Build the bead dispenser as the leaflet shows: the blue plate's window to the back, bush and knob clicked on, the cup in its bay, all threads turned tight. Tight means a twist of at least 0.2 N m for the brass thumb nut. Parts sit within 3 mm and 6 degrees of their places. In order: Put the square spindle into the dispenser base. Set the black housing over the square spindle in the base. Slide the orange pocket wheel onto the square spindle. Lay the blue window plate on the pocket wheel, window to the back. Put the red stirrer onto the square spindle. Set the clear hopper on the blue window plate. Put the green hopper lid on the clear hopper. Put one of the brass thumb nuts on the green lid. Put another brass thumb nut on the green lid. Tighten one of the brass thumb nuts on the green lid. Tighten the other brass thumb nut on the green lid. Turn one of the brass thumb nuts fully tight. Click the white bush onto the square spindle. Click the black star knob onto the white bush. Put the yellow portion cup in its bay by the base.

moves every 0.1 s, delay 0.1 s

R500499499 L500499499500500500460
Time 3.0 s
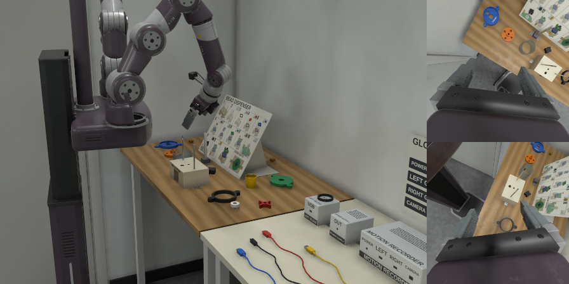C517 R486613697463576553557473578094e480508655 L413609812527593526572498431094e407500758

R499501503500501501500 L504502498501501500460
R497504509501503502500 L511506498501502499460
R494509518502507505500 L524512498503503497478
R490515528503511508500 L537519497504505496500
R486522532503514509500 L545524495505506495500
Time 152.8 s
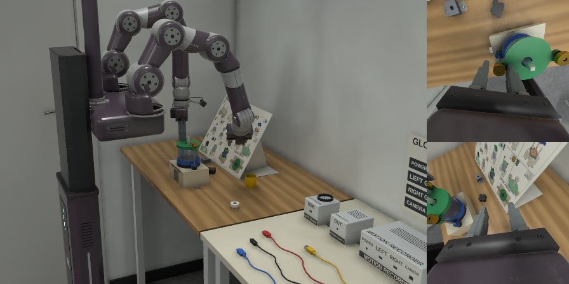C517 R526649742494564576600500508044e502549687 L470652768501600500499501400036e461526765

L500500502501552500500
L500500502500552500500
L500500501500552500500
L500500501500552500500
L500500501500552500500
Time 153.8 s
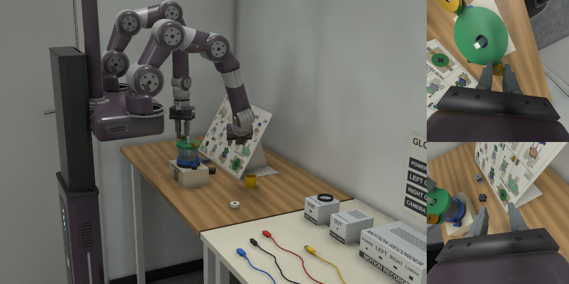C517 R526649742494564576600500508044e502549687 L470653767500600499407500536024e460526766

L499500501500552500500
L499500501500552500500
L498500501500553500500
L498500501500553500500
L498500501500552500500e498500499
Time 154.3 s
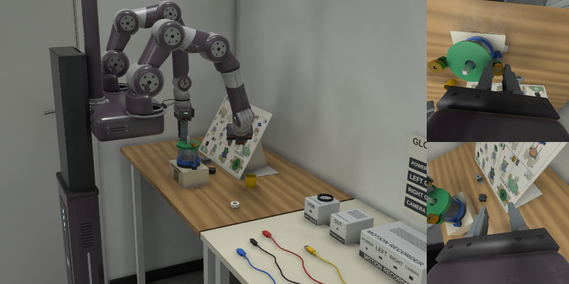C517 R526649742494564576600500508044e502549687 L471653767499600499478501597024e459526765

L498500501500552500500
L498500501500553500500
L498500502500553500500
L498500502500552500500
L499500502500552500500
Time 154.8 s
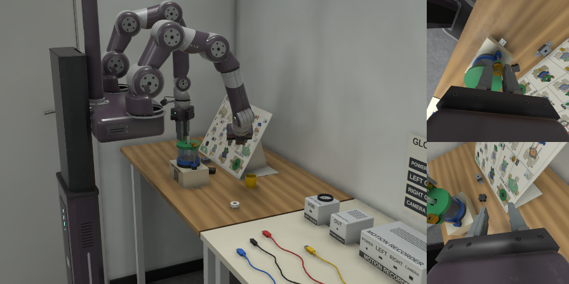C517 R526648742494564576600500508044e502549687 L470653767499600500568501573024e460526765

L499500502500552500500
L499500502500553500500
L499500502500552500500
L499500502500552500500
L499500502500553500500
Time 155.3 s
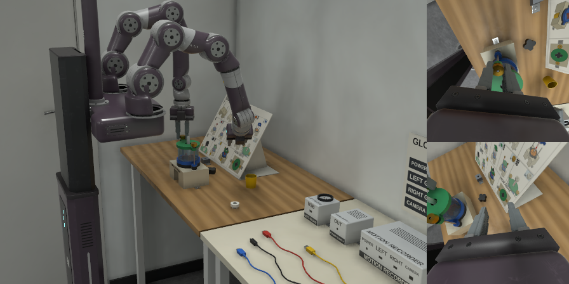C517 R526648742494564576600500508044e502549687 L470653767499600501599501485024e461526765

L499500502500553499500
L500500502500552499500
L500500502501548499500
L500499502501530499500
L500499501500512500500
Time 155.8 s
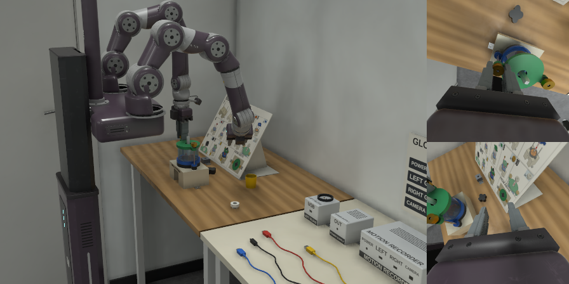C517 R526649742494564576600500508044e502549687 L470653767501600501549501413024e461526765

hold
hold
L500499501500478499514
L500499502500456499500
L500499502500447500500
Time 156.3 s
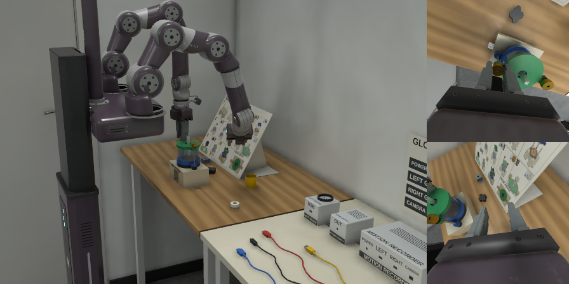C517 R526648742494564576600500508044e502549687 L470653767500600501563500422038e461526765

L499500500500447500500
L499500499500448500500
L499499499500448500500
L498499500500447500500
L499500500500448500500
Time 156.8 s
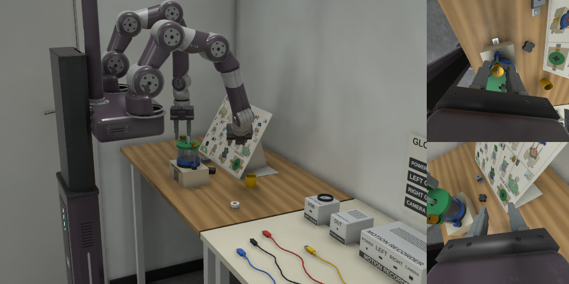C517 R526649742494564576600500508044e502549687 L470653768499600501599500510038e461526765

L499500500500448500500
L499499500500448500500
L499499500500448500500
L498500499499449500500
L498500499499448500500
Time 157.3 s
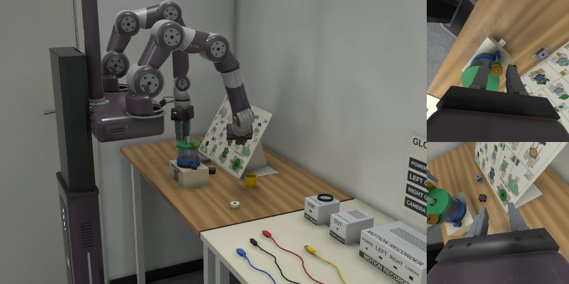C517 R526649742494564576600500508044e502549687 L470653768499600500546500589038e460526765

L499499500500448500500e498501501
L500499500500448500500
L499499499500448500500
R499499500 L499499500500448500500
L499499500500448500500
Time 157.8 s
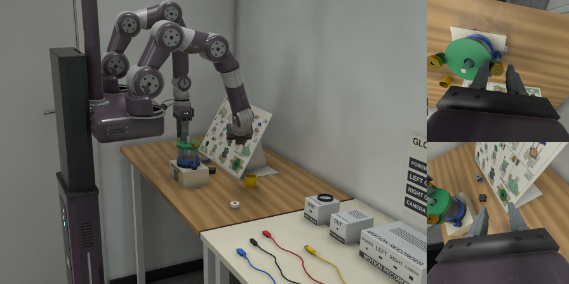C517 R525648742494564576600500508044e502549687 L470653767499600499452500588038e460526765

L500499500500448500500
L499499500500448499500
L500499500500448499500
L499499500500448499500
L499500500499448500500
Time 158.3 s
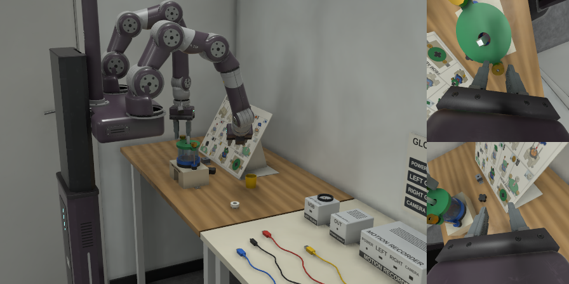C517 R525649742494564576600500508044e502549687 L470653768501600499400501508038e460526766

L499500500499448500500
L499499500500449500500
L499499500500448500500
L499499499500448500500
L499499499500452500500
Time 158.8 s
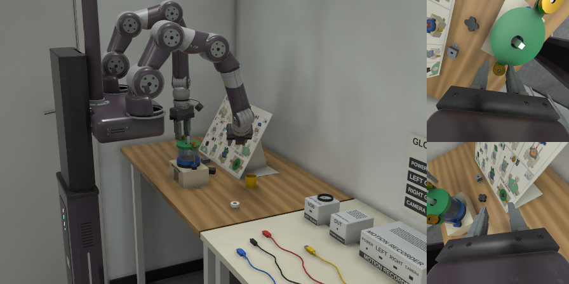C517 R526649742494564576600500508044e502549687 L471653768501600499439500421038e460526766

L499500500501471500500
L499500500501490500500
hold
hold
L499499499500522499462
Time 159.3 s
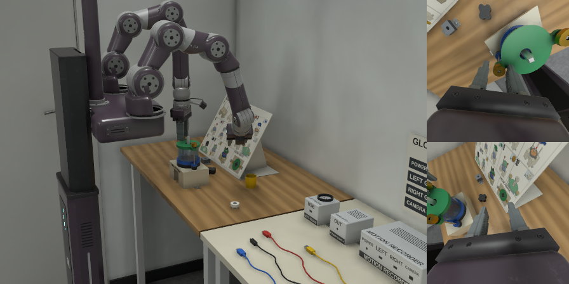C517 R526649742494564576600500508044e502549687 L471653768501600501471501404038e461526765

L499499499500544500500
L499499501500552500500
L500499501500553500500
L500499501500553500500
L499499501500553500500
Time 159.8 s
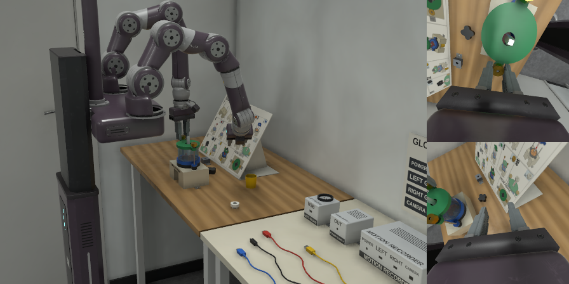C517 R526649742494564576600500508044e502549687 L470653767501600499411500455024e460526765

L499499501500553500500
L499499501500553500500
L499499501500553499500
L499499501500553499500
L499499501500553500500
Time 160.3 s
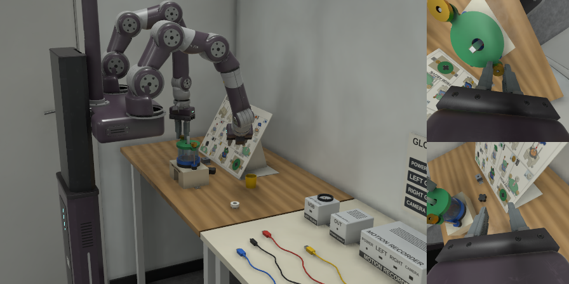C517 R526649742494564576600500508044e502549687 L470653767500600499413501550024e460526766

L499499501500553500500
L499499501500552500500
L499499501501552499500
L499499501501553499500
L499499501500553500500
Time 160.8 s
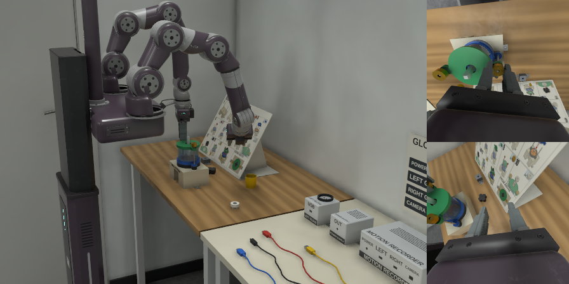C517 R526649742494564576600500508044e502549687 L470653767499600499483501599024e459527765

L499499501500553500500
L499499502500553500500
L499499502500552500500
L499499502500552500500
L499499502500552500500
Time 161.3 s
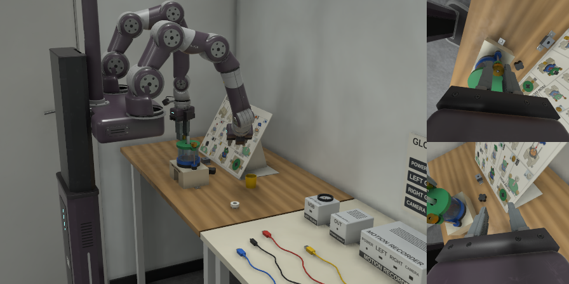C517 R526649742494564576600500508044e502549687 L470653767499600500579501561024e462526765

L499499502500553500500
L499499502501553500500
L499499502501552500500
L499499502501552500500
L499499502500552500500
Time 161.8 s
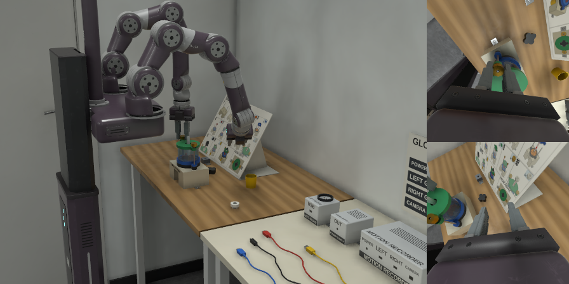C517 R526649742494564576600500508044e502549687 L470653767499600501597501477024e461526765

L500499502500552500500
L500499502501549499500
L500499501501531499500
hold
L500499501500501500500
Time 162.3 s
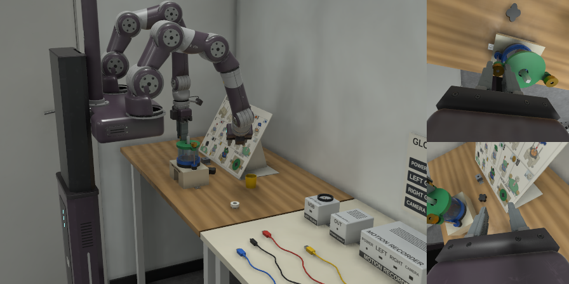C517 R525649742494564576600500508044e502549687 L470653767501600501546501411024e460527765

hold
hold
L500499501500500500520
hold
hold
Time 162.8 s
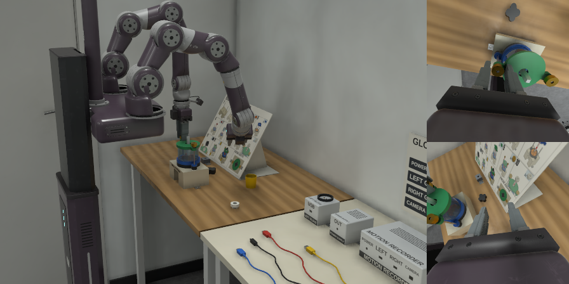C517 R526649742494564576600500508044e502549687 L471653768500600501545500411044e461526765

hold
L498498500500498499500
L498493500500492500500
L499487499500485500500
L502482495500483500500
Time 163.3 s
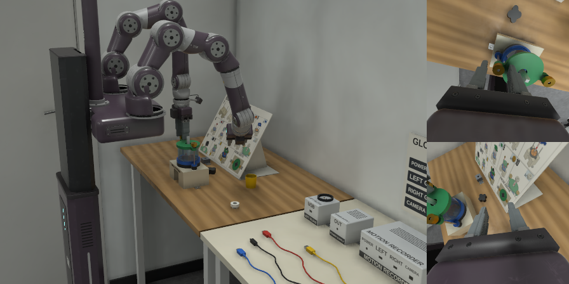C517 R525649742494564576600500508044e502549687 L470651768500600501552500415044e461525765

L505478490500485500500
L505479487500487500500
L506488483500488500500
L508497479500489500500
L509500478500490500500
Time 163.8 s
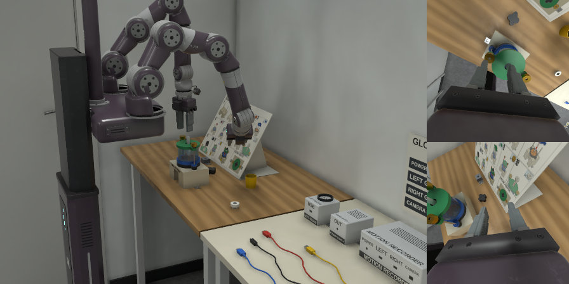C517 R526649742494564576600500508044e502549687 L474642761501600502573501431044e462516760

L510500475500489500500
L514500468499485501500e504503475
L516501463499482500500
L514507460498479500500
L510513471499479500500
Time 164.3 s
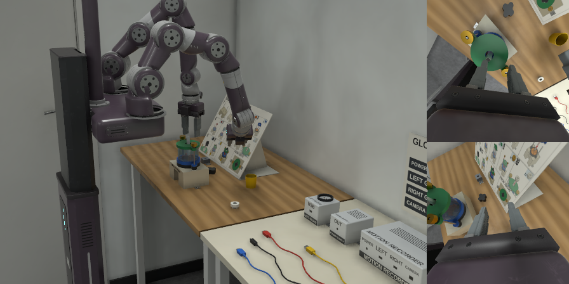C517 R526649742494564576600500508044e502549687 L481643745500600502588501453044e465517748

L504520488499480500500
L501519497499480499500
L498514500499480499500
L498507500500477499500
L497502500500464500500
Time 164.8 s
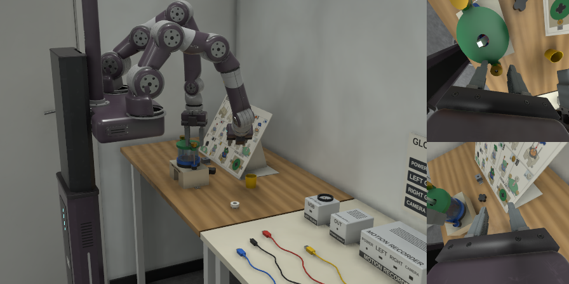C517 R526649742494564576600500508044e502549687 L483652740499600501599501489044e471525742

L498500500500452500500
L499500500500448500500
L499500500500447500500
L499499501500447500500
L499499501500447500500
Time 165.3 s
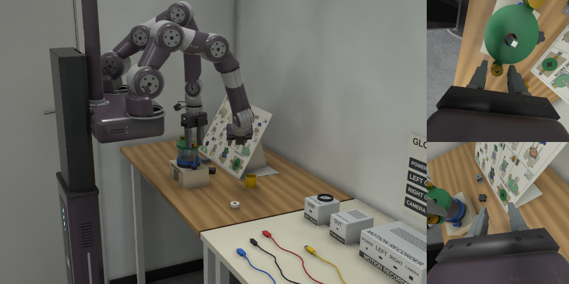C517 R526649742494564576600500508044e502549687 L483652740499600500577501564044e472526742

L499499500500447500500
L499499500500447500500
L499499500500447500500
L499499500500447500500
L500499500500447500500
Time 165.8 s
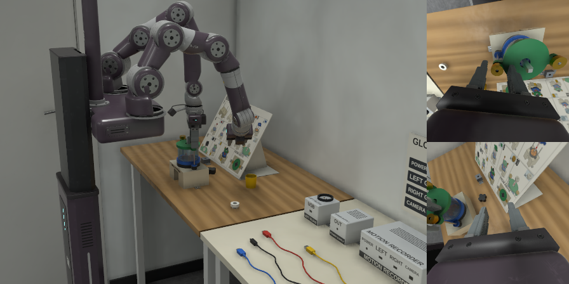C517 R526649742494564576600500508044e502549687 L483652740499600499478501597044e472526743

L500499500500447500500
L499499500500447500500
L499499500500447500500
L500499500500447500500
L499499500500448500500
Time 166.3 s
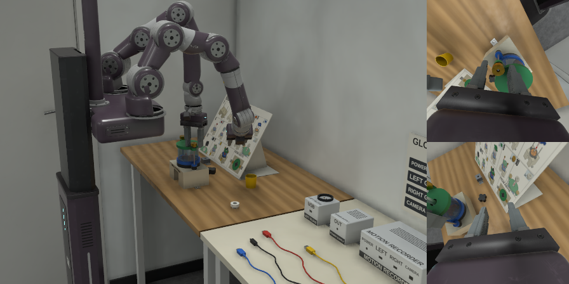C517 R526649742494564576600500508044e502549687 L483652740500600499406501533044e472526743

L499499500500447500500
L500499500500448500500
L499499500500448500500
L499499500499451500500
L499499500499460500500
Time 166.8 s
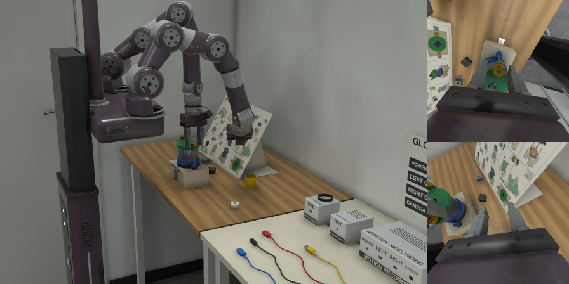C517 R526649742494564576600500508044e502549687 L483652740502600499421501439044e472526742

L499500500500468500500
L499500500500472500500
L499499500500478500500
L498499500500489500500
hold
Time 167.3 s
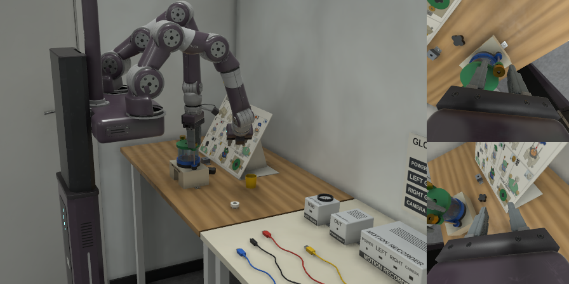C517 R526649742494564576600500508044e502549687 L484652740502600500463500407044e472526742

hold
L499499500
hold
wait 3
L498500500500523501460
L498500500501546500460
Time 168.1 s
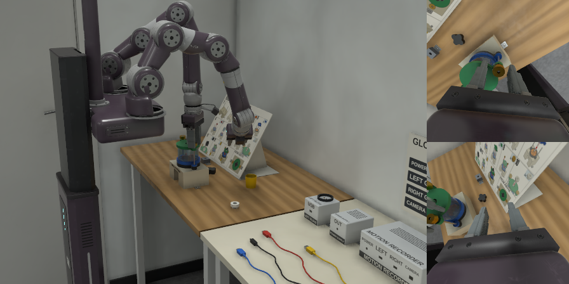C517 R526649742494564576600500508044e502549687 L483652740502600500464500407044e472526742

L497499500501554500470
L498499501501553500500
L498499501500554500500e498500501
L498499501500555500500
L498499501501555500500
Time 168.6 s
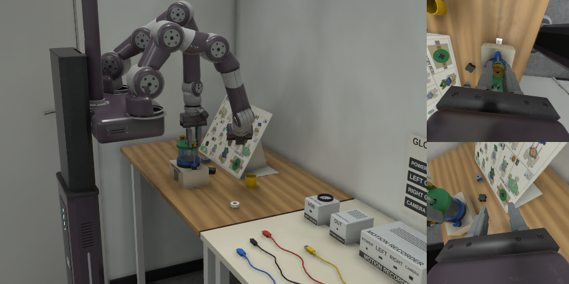C517 R526649742494564576600500508044e502549687 L483652740501600498403500475025e472526742

L498499501501556500500
L498499501501555500500
L498499501500555499500
L498499501500555499500
L498499501500555500500
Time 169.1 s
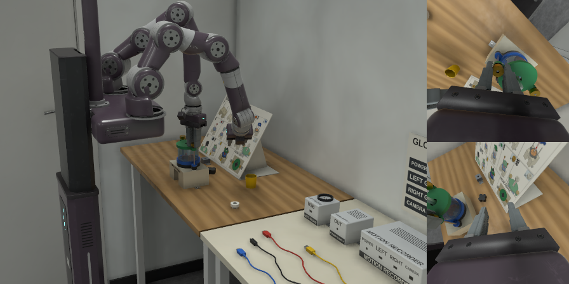C517 R526649742494564576600500508044e502549687 L483652740499600499422500563025e472526742

L498499501500555500500
L498499501500555500500
L498499501500555500500
L498499500500555500500
L498499500500555500500
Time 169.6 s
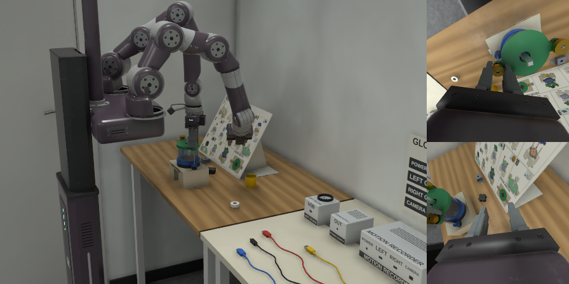C517 R526649742494564576600500508044e502549687 L483652740499600500525500597025e472526742

L498499500500555500500
L498499500500555500500
L498499500500556500500
L498499500500556500500
L498499500500556500500
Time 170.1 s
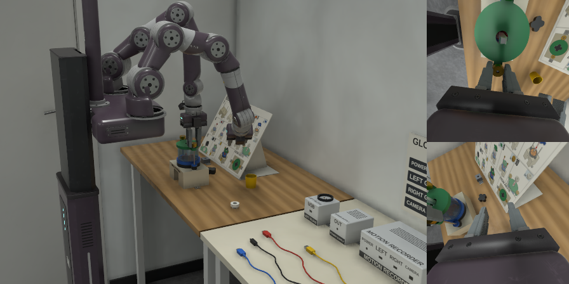C517 R526649742494564576600500508044e502549687 L483652740499600501596500527025e472526742

L498499500500555500500
L498499500500555500500
L498499500501555500500
L498499500501555500500
L498499500500556500500e499500500
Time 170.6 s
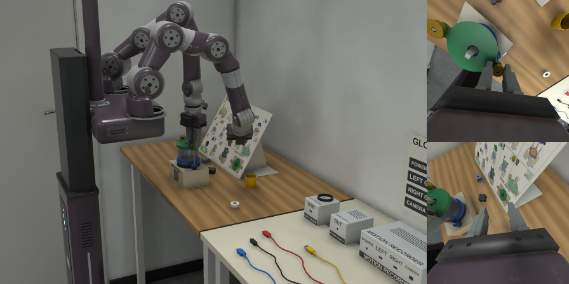C517 R526649742494564576600500508044e502549687 L483652740501600501572500431025e472526741

L498499500500553500500
L497499500500534500500
L497499500500513500500
Le498500499
Le498500499
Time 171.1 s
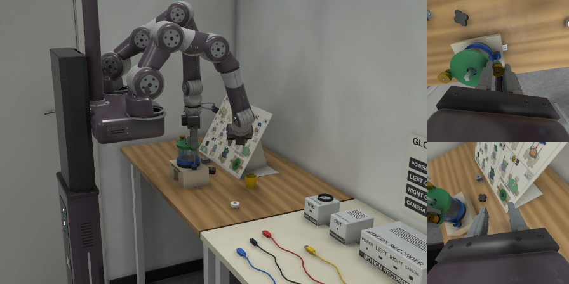C517 R526649742494564576600500508044e502549687 L483652740501600501508500400025e472526742

L497499500500500500500e499500499
Le498500500
Le499501500
Le500500500
Le499501500
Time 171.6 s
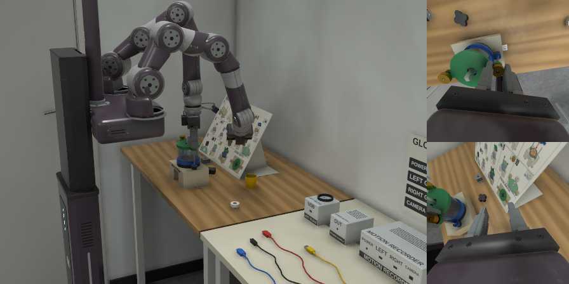C517 R526649742494564576600500508044e502549687 L483652740501600501507500400025e471526742

Le499501500
Le499501500
Le499501500
Le499501500
hold
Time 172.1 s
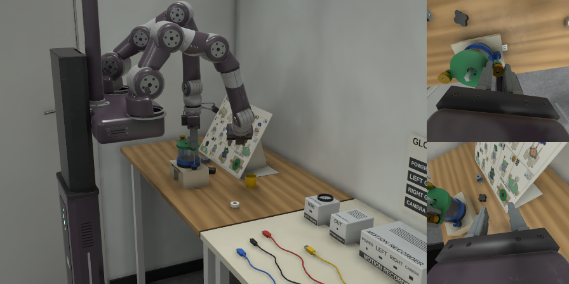C517 R526649742494564576600500508044e502549687 L483652740501600501507500400025e471526742

hold
L497499501500477500513
L497499501500454501500
L498499500500444500500
L499500500500444500500
L498500501500445500500
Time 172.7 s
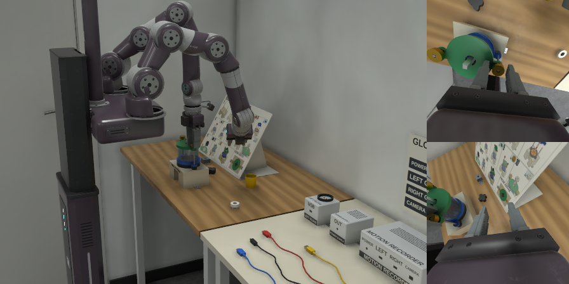C517 R525649742494564576600500508044e502549687 L483652740501600501558500419038e471526741

L498500501500445500500
L498500500500445500500
L499500500500445500500
L499499500500445500500
L498499500500445500500
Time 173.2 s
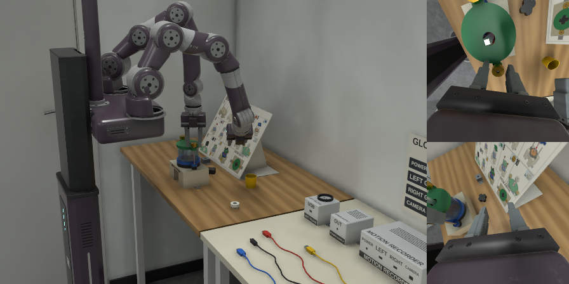C517 R526649742494564576600500508044e502549687 L483652740499600501600501499038e471526742

L498499500500445500500
L498500500500445500500
L499500500500445500500
L499499500500445500500
L499499500500445500500
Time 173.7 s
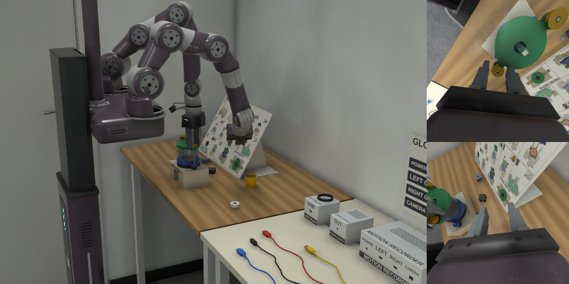C517 R526649742494564576600500508044e502549687 L483652740499600500543501590038e471526742

L499499500500445500500
L500499500500445500500
L500499500500445500500
L500499500500445500500
L499499500500445500500
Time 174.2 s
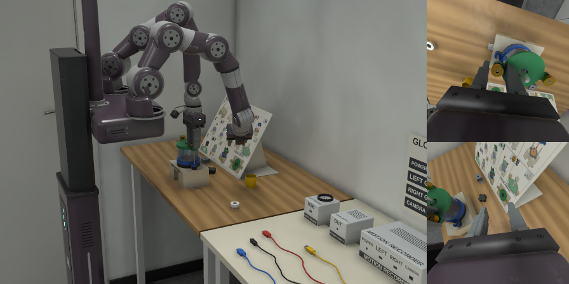C517 R526649742494564576600500508044e502549687 L483652740499600499453501588038e472526743

L499499500500445500500
L499499500500445500500
L499499500500445500500
L499499501500445500500
L499499501500445499500
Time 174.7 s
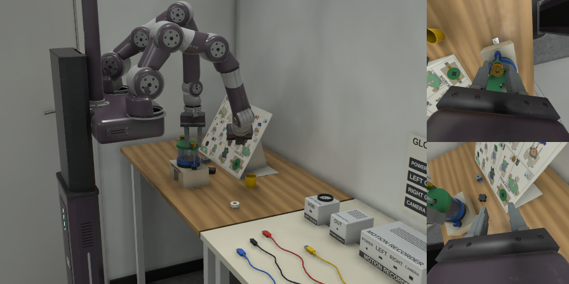C517 R526649742494564576600500508044e502549687 L482652740500600499400500493038e472526742

L499499501500448499500
L499499500500458500500
L498500500500470500500
L498500500500475500500
L499499500500476500500
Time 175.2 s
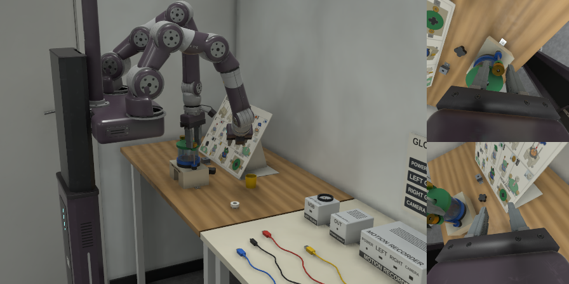C517 R526649742494564576600500508044e502549687 L483652740502600500440501420038e472526742

L499499500500482500500
L499499500500492500500
hold
L498500500
hold
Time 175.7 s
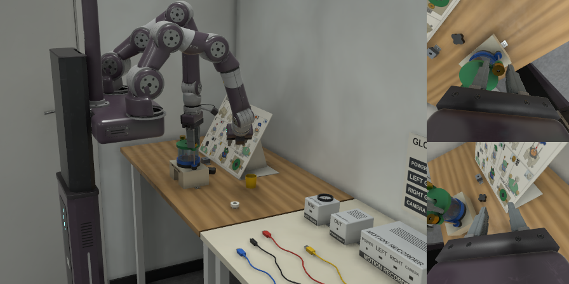C517 R526649742494564576600500508044e502549687 L483652740502600500462501407038e471526742

L498500500500513500462
L498500500500535500500
L498500500500550500500
L498500500500555500500
L498500499500556500500
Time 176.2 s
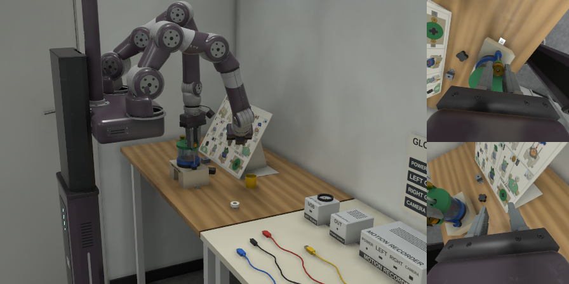C517 R526649742494564576600500508044e502549687 L483652740501600499419501441024e472526742

L497500499500555500500
L497500499500555500500
L497500499500555500500
L496500499500555500500
L496500499500555500500
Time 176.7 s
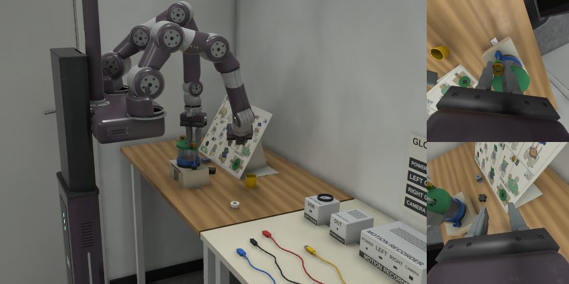C517 R526649742494564576600500508044e502549687 L483652740500600499408501540024e471526743

L495500499500556501500
L495500499500555501500
L495500499500555501500
L494500500500556501500
L494500500501556501500
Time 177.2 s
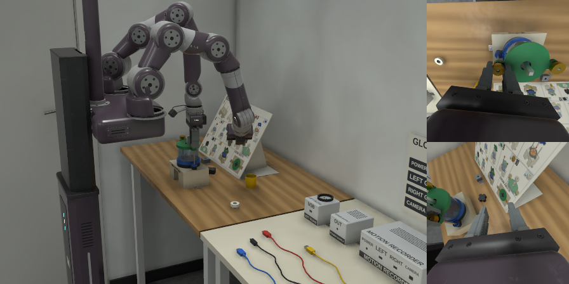C517 R526649742494564576600500508044e502549687 L483652740499600499477501597024e471526743

L494500501501555501500
L494500501500555501500
L494500501500555501500
L495500502501555501500
L495500502501555501500
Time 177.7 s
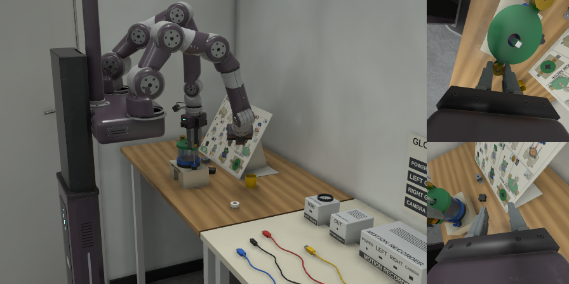C517 R526649742494564576600500508044e502549687 L483652740500600501579500561024e471526742

L495500502501555501500
L496499502501555501500
L496499502501555501500
L497499502501555500500
L497499502501555500500
